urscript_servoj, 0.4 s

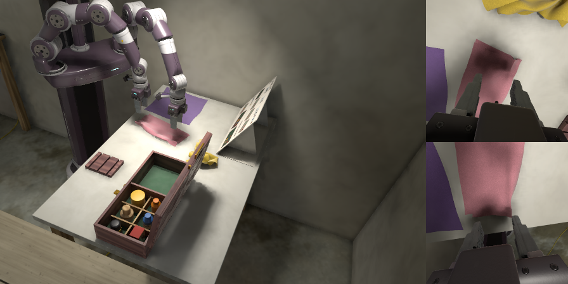R joints -49 33 33 89 0 24 22, 317 109 100, 0 0 -100, 46 -89 0, 50. L joints -2 44 25 77 0 34 29, 514 174 99, 1 0 -100, 45 -89 0, 50. Torso joints 765. Base. Camera 1464 -592 1060, -51 56 -66, 67 74 11
servoj([-0.8597, 0.5743, 0.5759, 1.5599, 0.0015, 0.4249, 0.3822]) # right
rq_move(120) # right
servoj([-0.0334, 0.7641, 0.4366, 1.3452, 0.0008, 0.5877, 0.5006]) # left
rq_move(120) # left
set_torso([0.765])
set_base([0.000, 0.000, 0.0000])

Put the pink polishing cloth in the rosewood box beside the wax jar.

servoj([-0.8402, 0.5787, 0.5741, 1.5534, 0.0027, 0.4270, 0.2441]) # right
rq_move(85) # right
servoj([-0.0137, 0.6994, 0.4670, 1.4160, -0.0030, 0.5471, 0.4600]) # left
rq_move(147) # left
set_base([0.000, 0.000, -0.0001])
